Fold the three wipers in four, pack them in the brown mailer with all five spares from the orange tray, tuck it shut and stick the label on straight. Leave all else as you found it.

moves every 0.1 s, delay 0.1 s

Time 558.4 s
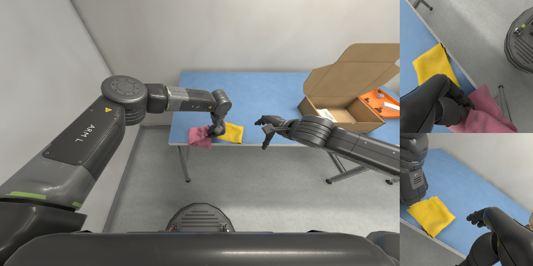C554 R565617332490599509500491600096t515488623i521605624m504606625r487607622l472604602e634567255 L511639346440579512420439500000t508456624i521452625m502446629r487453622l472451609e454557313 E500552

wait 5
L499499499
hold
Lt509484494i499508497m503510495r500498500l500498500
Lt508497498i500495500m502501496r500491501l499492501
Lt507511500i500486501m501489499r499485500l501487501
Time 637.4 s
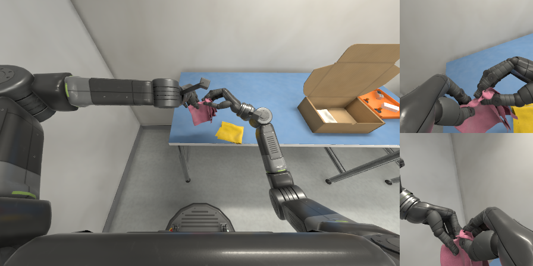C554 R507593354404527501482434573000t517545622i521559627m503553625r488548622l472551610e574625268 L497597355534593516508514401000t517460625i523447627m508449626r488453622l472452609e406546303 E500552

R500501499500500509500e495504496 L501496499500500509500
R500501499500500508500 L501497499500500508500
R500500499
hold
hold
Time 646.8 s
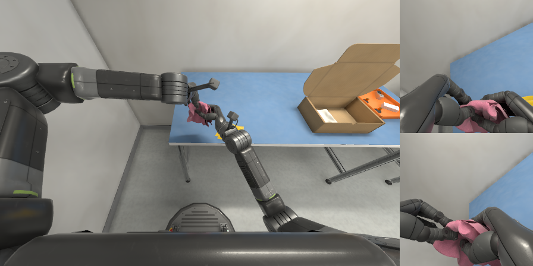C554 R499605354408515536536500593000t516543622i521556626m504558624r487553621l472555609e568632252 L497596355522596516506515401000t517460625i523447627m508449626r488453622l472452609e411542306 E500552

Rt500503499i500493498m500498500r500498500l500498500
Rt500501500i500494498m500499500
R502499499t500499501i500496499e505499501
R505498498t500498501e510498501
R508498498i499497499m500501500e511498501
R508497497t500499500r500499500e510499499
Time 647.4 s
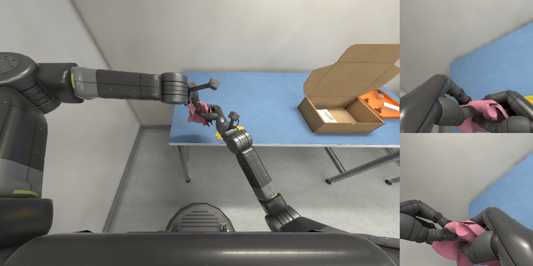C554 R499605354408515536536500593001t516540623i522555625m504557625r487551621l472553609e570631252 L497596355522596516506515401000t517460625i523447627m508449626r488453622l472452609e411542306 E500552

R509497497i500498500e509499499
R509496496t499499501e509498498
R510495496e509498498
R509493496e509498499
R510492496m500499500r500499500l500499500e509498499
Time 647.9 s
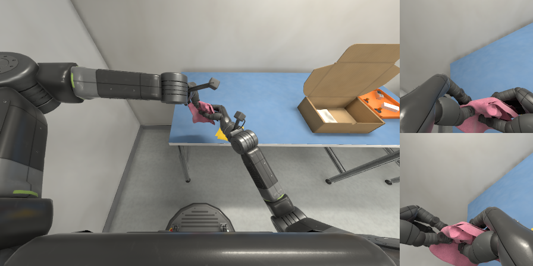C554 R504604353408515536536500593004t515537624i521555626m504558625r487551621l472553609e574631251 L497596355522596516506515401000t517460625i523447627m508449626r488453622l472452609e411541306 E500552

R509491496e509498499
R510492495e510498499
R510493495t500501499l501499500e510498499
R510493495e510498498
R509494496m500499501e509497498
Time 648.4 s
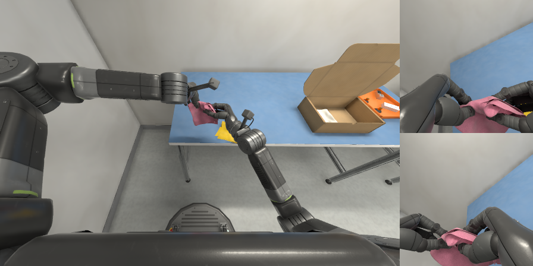C554 R509600351408515536536500593003t515537624i521554626m504557625r487550621l472552609e579630251 L497596355522596516506515401000t517460625i523447627m508449626r488453622l472452609e411542306 E500552

R509495496e509497498
R509496496e509497497
R509496496e509498497
R508496496e508498497
R507497496e508498498
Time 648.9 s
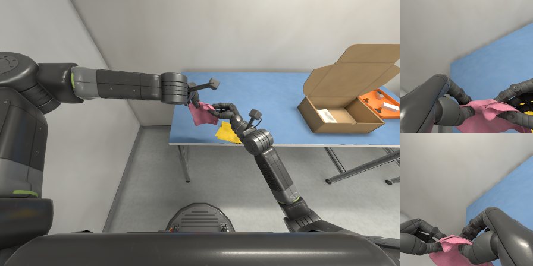C554 R513598350408515536536500593003t515537624i521554626m504556626r487550621l473551609e583628249 L497596355522596516506515401000t517460625i523447627m508449626r488453622l472452609e411541306 E500552

R505498497e507498498
R503498498
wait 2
R500499499
R501498498t500500501i500501500m500501500r500502500l499502500
R503497498500500499500i500502500r500505500l499505500
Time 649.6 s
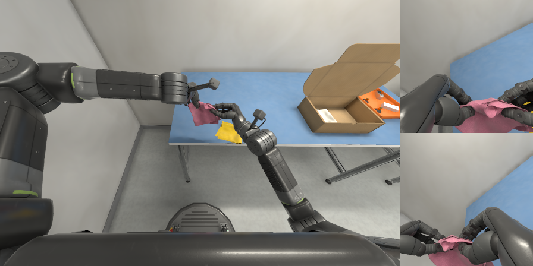C554 R515598349408515536536500593003t515537624i521554626m504556626r487550621l473551609e586628249 L497596355522596516506515401000t517460625i523447627m508449626r488453622l472452609e411541306 E500552

R505496498t500494500i500509500m500507500r500511500l499510500
R506496498500500500500t500487500i500515500m500513500r500514500l500514500
R505495497501499502500t500484500i500518500m500514500r500516500l500516500
R505495497501498503500m500511500l500512500
R504495497501497503500r500510500l501510500
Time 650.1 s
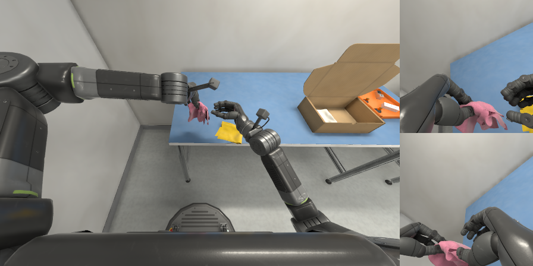C554 R517596348408514536536500593028t515525625i521569626m504568626r487565621l472567609e588627248 L497596355522596516506515401000t517460625i523447627m508449626r488453622l472452609e411541306 E500552

R504496498501497503500
R502497498r500503500
hold
R499498499
hold
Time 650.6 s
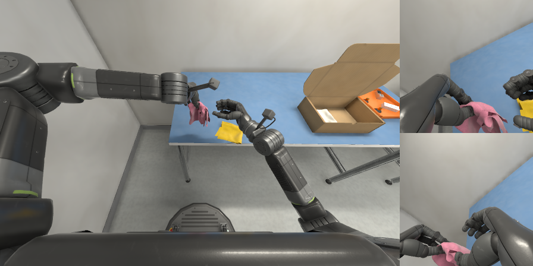C554 R519595348406511532533500595040t514520625i521575626m504574626r487575621l473577609e592625248 L497596355522596516506515401000t517460625i523447627m508449626r488453622l472452609e411541306 E500552

hold
hold
hold
R499499499500499500500
hold
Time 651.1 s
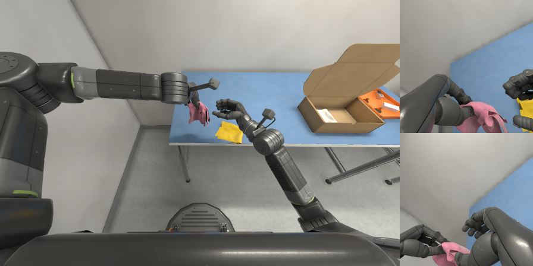C554 R519595348406511533533500594040t514519625i521575626m504574626r487575621l473577609e592625248 L497596355522596516506515401000t517460625i523447627m508449626r488453622l472452609e411541306 E500552

R499499499
hold
hold
hold
hold
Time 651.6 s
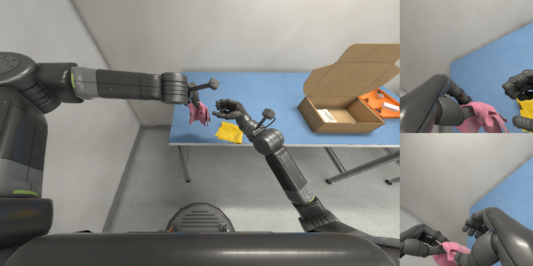C554 R518595348406511532532500595040t514519625i521575626m504574626r487575621l473577609e593625249 L497596355522596516506515401000t517460625i523447627m508449626r488453622l472452609e411541306 E500552

hold
hold
hold
R498499494500505499500t501497500i500503500m500504500r500503500l500503500
R496499489500511499500t501493500i500507500m500507500r500507500l500507500
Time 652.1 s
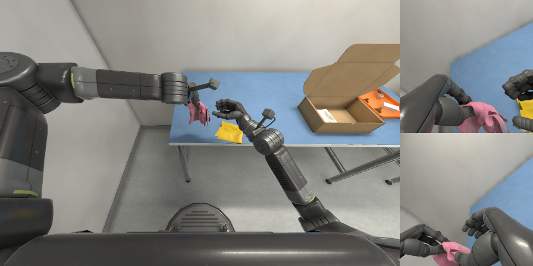C554 R518595348406511532532500595040t514519625i521575626m504574626r487575621l473577609e593625249 L497596355522596516506515401000t517460625i523447627m508449626r488453622l472452609e411541306 E500552

R494500486500515498500
R493500487499517498500e446519474
R491500489499518498500e448513477
R490500491499518498500e450509480
R489501494499516499500e455505484
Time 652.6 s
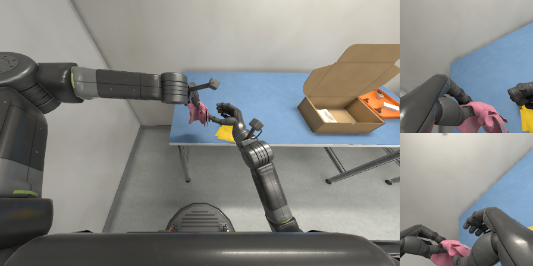C554 R516595343418514556556500583053t515513625i521581626m504581626r487582621l473583609e571633238 L497596355522596516506515401000t517460625i523447627m508449626r488453622l472452609e411542306 E500552

R488501497500514499500e461502488
R487500501500512500500e467500495
R486501505500510500500e472499501
R485501509500508500500e478499507
R484501511500507500500e485499512
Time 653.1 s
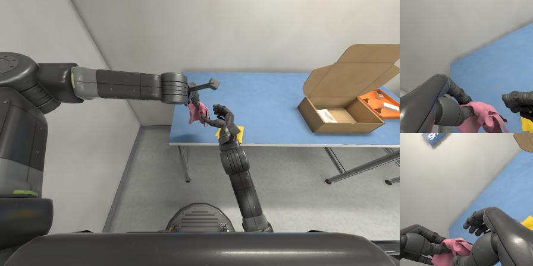C554 R510596344432515572572500569053t515513625i521582626m504581626r487582621l473583609e553634233 L497596355522596516506515401000t517460625i523447627m508449626r488453622l472452609e411542306 E500552

R486500511500505500500e492499517
R489501510500503500500e499499517
R494500507e501499512
Re501499505
hold
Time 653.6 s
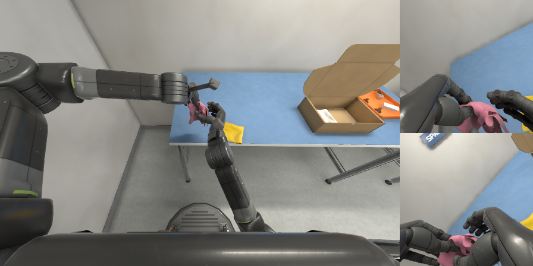C554 R505597349437515576577500564053t515513625i521582626m504581626r487582621l473583609e549634239 L497596355522596516506515401000t517460625i523447627m508449626r488453622l472452609e411542306 E500552

hold
hold
hold
R502499500
hold
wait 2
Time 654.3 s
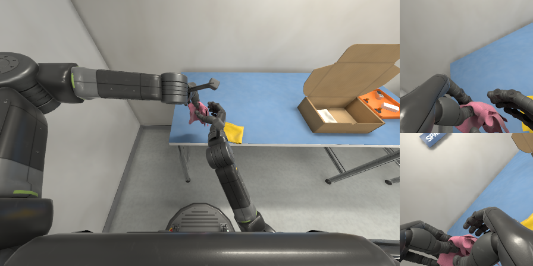C554 R505597349436515576577500564053t515513625i521582626m504581626r487582621l473583610e549634240 L497596355522596516506515401000t517460625i523447627m508449626r488453622l472452609e411542306 E500552

Rt500505500i500497500m500497500r500497500l500499500
Rt500510500i500492500m500491500r500492500l500493500
R501500499t500513500i500488500m500487500r500488500l500489500
Rt500512500i500487500m500487500r500488500l500490500
Rt500511500i500487500m500487500r500488500l500490500
Rt500510500m500494500r500489500l500489500
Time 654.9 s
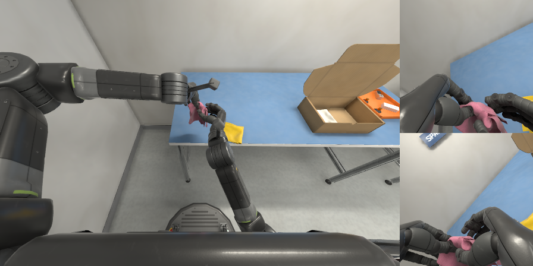C554 R505597349436515576576500564025t515527625i521568626m504566626r487568622l473572610e549634239 L497596355522596516506515401000t517460625i523447627m508449626r488453622l472452609e411542306 E500552

Rt500504499i500493499m500494499r500495500l500493500
Ri500498499m500498499r500495500l500494500
Rt501513495i499491497m501494498r500493500l500492500
Rt502526490i499486495m501492497
Rt503530486i499484494m501491496
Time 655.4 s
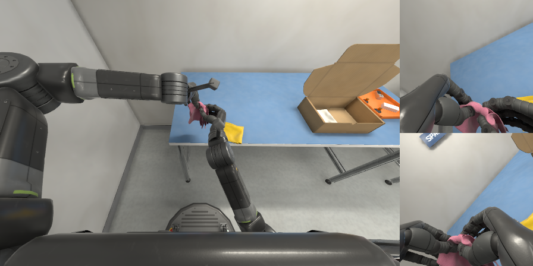C554 R505597349436515576576500564008t516536623i521558624m504559625r487558622l472560610e549634239 L497596355522596516506515401000t517460625i523447627m508449626r488453622l472452609e411542306 E500552

Rt503522489i499487495m500494497
Rt502518492i499488496m500494498r500499500l500499500
Rt502514494i499490496m500495498
Rt501510497i499491498m500495499r500498500l500498500
Rt501506498i499494498m500496499
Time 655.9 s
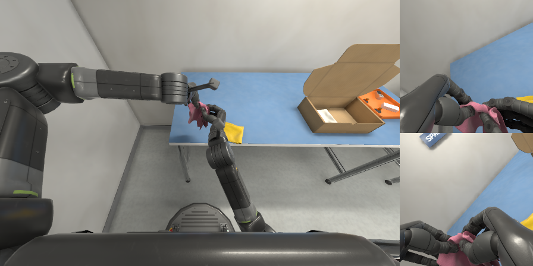C554 R505597349436515576577500564000t516542622i521557625m504557625r487553622l472555610e549634239 L497596355522596516506515401000t517460625i523447627m508449626r488453622l472452609e411542306 E500552

Rt500503500i500495499m500497500
Rt500502500i500496499r500498500l500498500
Rt500501500i500497499
Rt500501500
Rt500500501i500498500
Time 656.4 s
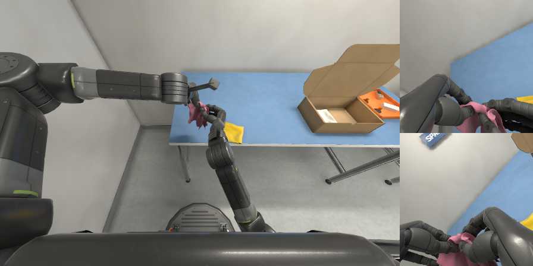C554 R505597349436515576576500564001t515540623i521556625m504555625r487551622l472552610e549634239 L497596355522596516506515401000t517460625i523447627m508449626r488453622l472452609e411542306 E500552

hold
Rr500499500l500499500
Ri500498500m500498500r500498500l500498500
hold
Ri500497499r500498500l500498499
hold
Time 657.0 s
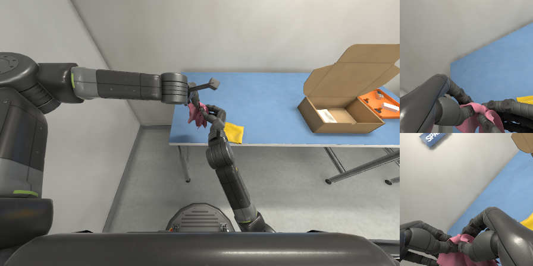C554 R505597349436515576576500564001t515538625i521555626m504554625r487549622l472551610e549634239 L497596355522596516506515401000t517460625i523447627m508449626r488453622l472452609e411542306 E500552

Rm500498499
hold
Ri500498500
hold
R501499499e502500502
R502498497r500499500e507501503
R503498495t500503499m500498500e511501503
R504498494500501500500e512500503
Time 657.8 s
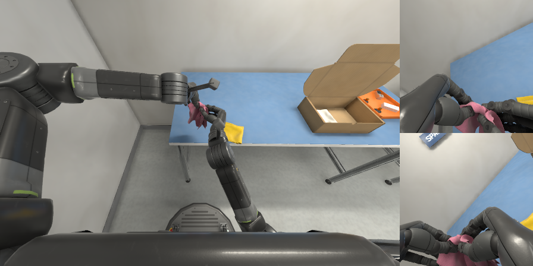C554 R505597348436515576577500564001t515538625i521554626m504553625r487548622l472549609e550634240 L497596355522596516506515401000t517460625i523447627m508449626r488453622l472452609e411542306 E500552

R505498494e513500502
R506497494e514500502
R507498494e515500502
R506498493e515500502
R507498494e516500502
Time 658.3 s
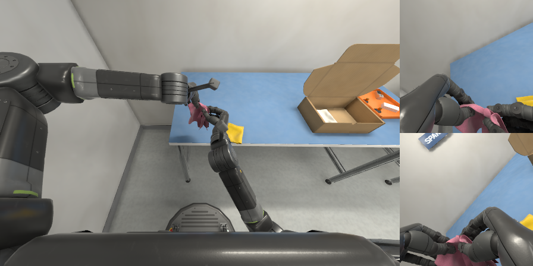C554 R508596346437515576577500564000t515538625i521554626m504553626r487547622l472549609e557634241 L497596355522596516506515401000t517460625i523447627m508449626r488453622l472452609e411542306 E500552

R507498494e516499502
R506498495e515499503
R505499495e515499503
R504499497e511499503
hold
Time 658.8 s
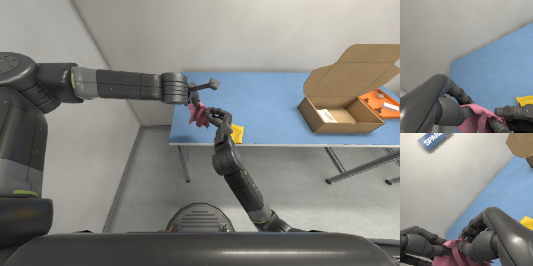C554 R510596343437515576577500564000t515538625i521554626m504552626r487547622l472549609e564634243 L497596355522596516506515401000t517460625i523447627m508449626r488453622l472452609e411542306 E500552

R501499499
hold
hold
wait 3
Rt500501500i500499500m500501500r500502500l500501501e505499503
R500500500500499501500t500495500i500506500m500507500r500511501l498508501
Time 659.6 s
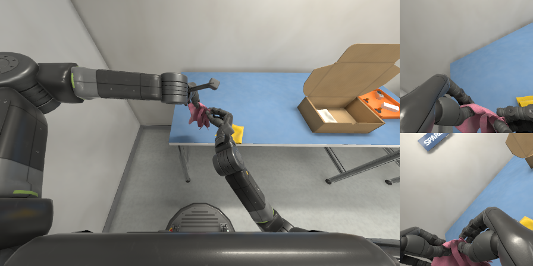C554 R511596343437515576577500564000t515538625i521554626m504552626r487547622l472549609e565634243 L497596355522596516506515401000t517460625i523447627m508449626r488453622l472452609e411542306 E500552

Rt500489500i500513500m500513500r500515500l499516501e510498508
R499500500t500500499i500502500m500502500r500506499l500506500e510497509
R499499500t500499500i500502500m500503500r500506499l502506499e510497510
Rt500495500i500505499m500506499r500509500l501507499e508497508
Rt500487500i500513499m500513499r501513500l501512500
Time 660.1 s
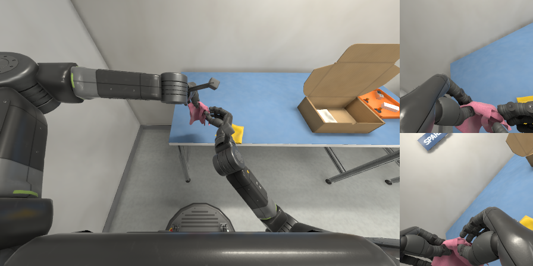C554 R510596344436514576577500564012t515533624i521560626m504560626r487560621l472561609e569632246 L497596355522596516506515401000t517460625i523447627m508449626r488453622l472452609e411541306 E500552

Rt500483500i500516500m500515500r501515500l500516500
Rt500487500i500513500m500513500r500512500l501513500
Rr500508500l500509500
hold
hold
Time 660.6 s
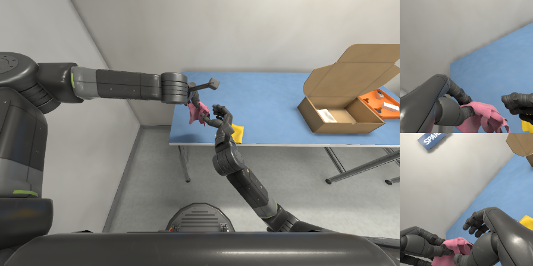C554 R510596344436515576577500564049t515515625i521579625m504579625r488579622l472581609e571632247 L497596355522596516506515401000t517460625i523447627m508449626r488453622l472452609e411541306 E500552

hold
hold
hold
hold
hold
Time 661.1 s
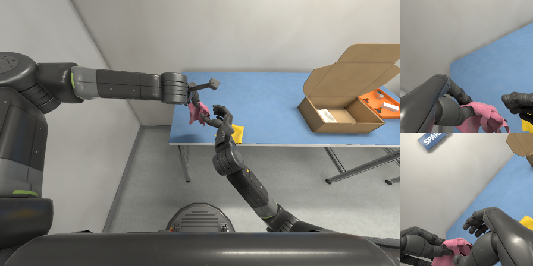C554 R510596344436515576577500564050t515514625i521580625m504580625r488579621l472582610e571632247 L497596355522596516506515401000t517460625i523447627m508449626r488453622l472452609e411541306 E500552

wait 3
R499500500t500502500i500499500l500501500
R496500503t500503500r500497500l500497500e500498507
R493499506t501509499i499496500m500498500e500497514
R491498509t500501500i500498500r500498500l501499500e502495521
R489499510t500504500i500497500l501499500e502494523
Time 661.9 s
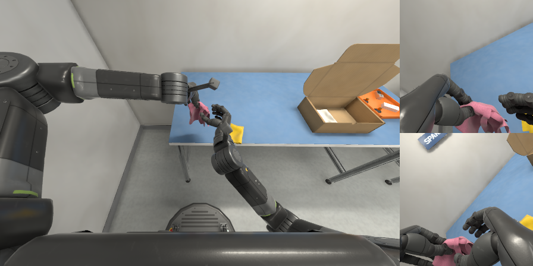C554 R509596345436514576577500564045t515518624i521578625m504579625r488577622l472580610e571632250 L497596355522596516506515401000t517460625i523447627m508449626r488453622l472452609e411541306 E500552

R489499510500500499500t500497500i500499500m500498500e501493522
R491499508t500498500e499494518
R494499505e499496511
hold
R500499499
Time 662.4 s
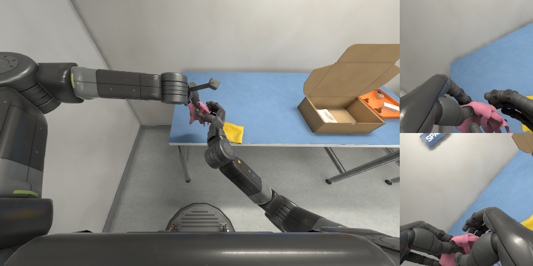C554 R504596349437515576577500564043t515518624i521576625m504576625r488577622l473579610e571629259 L497596355522596516506515401000t517460625i523447627m508449626r488453622l472452609e411541306 E500552

hold
hold
Rt500505500i500494500m500495500r500495500l500496500
Rt500511500i500489500m500489500r500489500l500490500
Rt500512500i500488500m500488500r500488500l500490500
Rt500511500i500489500m500488500r500488500l500489500
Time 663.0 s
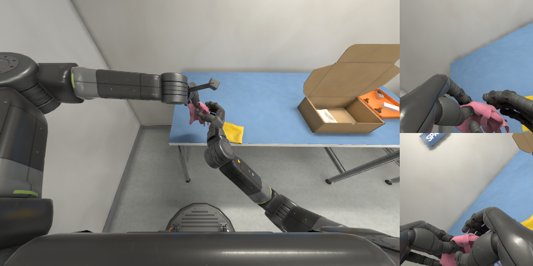C554 R504596349436515576577500564033t515522624i521570626m504571625r488572622l473574610e571629259 L497596355522596516506515401000t517460625i523447627m508449626r488453622l472452609e411542306 E500552

Rt500504500i500494500m500495500r500495500l500495500
Rt500503500i500496500m500496500r500496500l500494500
Rt500505498i500496498r500496500l500494500
Rt502520493i499488496m501494498r500493500l500492500
Rt503530486i499483493m501491496r500494500
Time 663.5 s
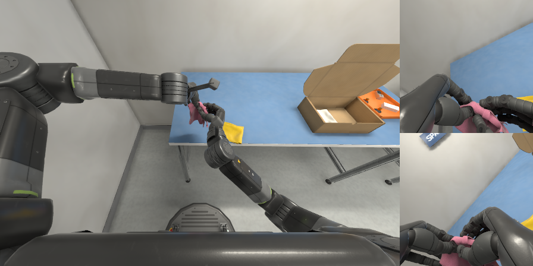C554 R504596349436515576577500564011t515533624i521559625m504560625r488560622l473562610e571629259 L497596355522596516506515401000t517460625i523447627m508449626r488453622l472452609e411542306 E500552

Rt503522490i499488495m500493497
Rt502516493i500489496m500495498r500498500
Rt501513495i500491497l500499500
Rt501510497i500492498m500496499r500499500l500498500
Rt500506498i499493498m500497499r500498500
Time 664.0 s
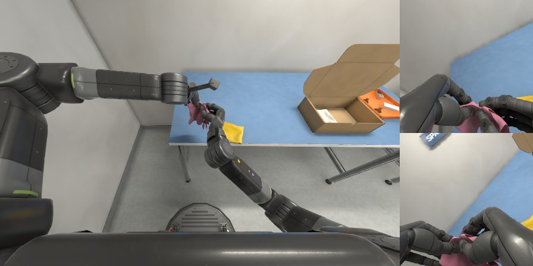C554 R504596350437515576577500564000t516542622i521556625m504558624r488554622l473556610e571629259 L497596355522596516506515401000t517460625i523447627m508449626r488453622l472452609e411542306 E500552

Rt500503500i499495499m500497500l500498500
Rt500501500r500498500
Rt500500501i500497499
Rr500498500l500499500
Rt500499500i500498500
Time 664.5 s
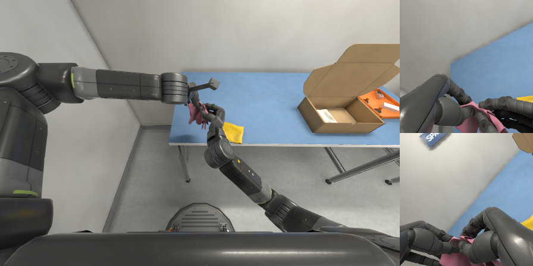C554 R504596349436515576577500564001t515539624i521555625m504556625r488551622l472553610e571629259 L497596355522596516506515401000t517460625i523447627m508449626r488453622l472452609e411542306 E500552

Rl500498500
Rm500499500
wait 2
Rt500500501
hold
R501499498
R502498496t500502500m500499500r500499500
R504498495r500498500l500499500
R505498493i500498500
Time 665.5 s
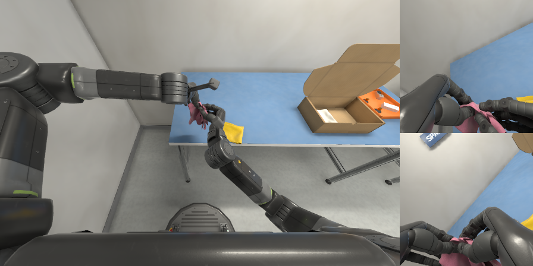C554 R505596349436515576577500564003t515537625i521554625m504555625r488549622l472551610e571629259 L497596355522596516506515401000t517460625i523447627m508449626r488453622l472452609e411542306 E500552

R506499493m500498500
R507498492t500502499l500499499
R507498492i500497499r500499500
R507499492t500503499m500498499l500499500
R506499493
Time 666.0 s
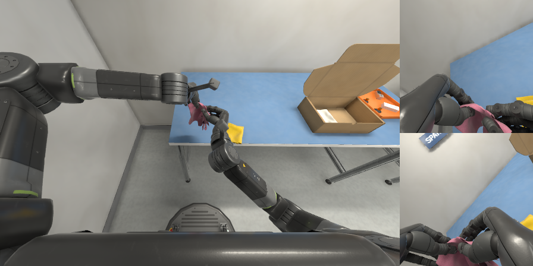C554 R507595346436515576577500564002t515537625i521553626m504554626r488548622l472549609e574629256 L497596355522596516506515401000t517460625i523447627m508449626r488453622l472452609e411542306 E500552

R506499495
R505499496
hold
hold
hold
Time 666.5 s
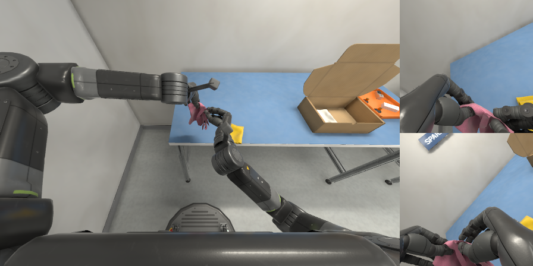C554 R510595344436515576577500564000t515538624i521553626m504553625r488547622l472549609e576630254 L497596355522596516506515401000t517460625i523447627m508449626r488453622l472452609e411542306 E500552

hold
hold
hold
R499499499
hold
hold
